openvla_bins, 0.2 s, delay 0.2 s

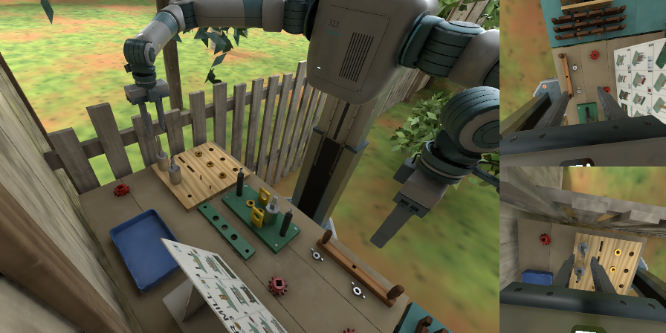R -347 -141 851, -9 75 66, 73 -40 55, 40. L 285 130 479, -9 74 66, -73 40 -55, 70. Base. Camera 683, 9 -75 -66

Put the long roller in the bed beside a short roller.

126 150 148 128 128 128 79 128 128 128 128 128 128 140 128 128 128
